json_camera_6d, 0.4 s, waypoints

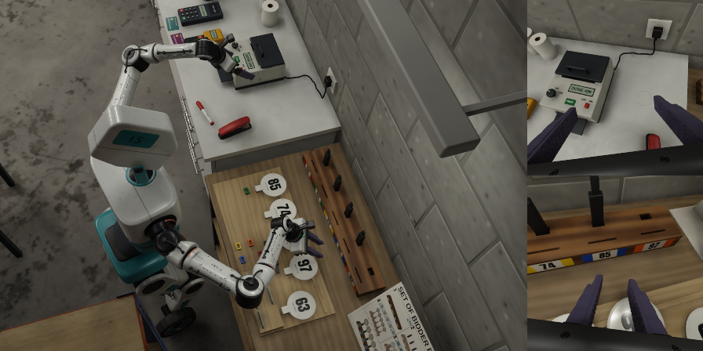R 214 283 2106, 59 41 70, -7 88 -46, 42. L -91 -433 2166, 45 4 89, 63 70 -35, 128. Base. Camera 2058, 4 -48 -88
{"right": {"position": [0.214, 0.283, 2.106], "rotation": [0.806, -0.221, -0.549, -0.074, 0.883, -0.464], "gripper": 0.042}, "left": {"position": [-0.091, -0.433, 2.166], "rotation": [0.637, -0.716, -0.286, 0.627, 0.697, -0.347], "gripper": 0.128}, "base": [0.000, 0.000, 0.000]}

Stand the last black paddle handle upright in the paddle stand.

{"right": {"position": [0.146, 0.298, 2.106], "rotation": [0.872, 0.257, -0.417, -0.441, 0.783, -0.438], "gripper": 0.042}, "left": {"position": [-0.091, -0.433, 2.165], "rotation": [0.635, -0.718, -0.285, 0.627, 0.694, -0.353], "gripper": 0.128}, "base": [0.000, 0.000, -0.001]}
